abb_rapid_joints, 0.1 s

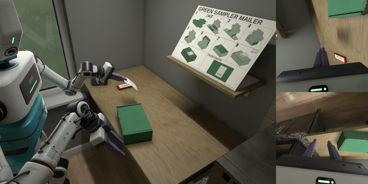R joints 79 59 -75 126 59 -85 67, 497 -236 148, 53 -1 -85, 2 100 0, 50. L joints 32 18 -28 123 -14 -104 122, 569 252 197, 79 34 -51, -53 -3 -85, 0. Torso joints 382. Base. Camera 469 -744 775, 16 81 -56, 98 -17 2
T_ROB_R: MoveAbsJ [78.5,58.9,-74.6,126.4,59.0,-85.5,66.9], vmax, fine, tool0;
T_ROB_R: g_MoveTo 49.6;
T_ROB_L: MoveAbsJ [32.5,17.5,-27.6,123.4,-14.4,-103.6,121.5], vmax, fine, tool0;
T_ROB_L: g_MoveTo 0.2;
Set_torso [382.4];
Set_base [0.0,0.0,0.0];

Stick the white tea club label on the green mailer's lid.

T_ROB_R: MoveAbsJ [78.5,59.0,-74.5,125.8,59.5,-84.3,64.8], vmax, fine, tool0;
T_ROB_R: g_MoveTo 9.6;
T_ROB_L: MoveAbsJ [34.3,19.0,-30.5,123.0,-12.9,-104.6,124.5], vmax, fine, tool0;
T_ROB_L: g_MoveTo 0.0;
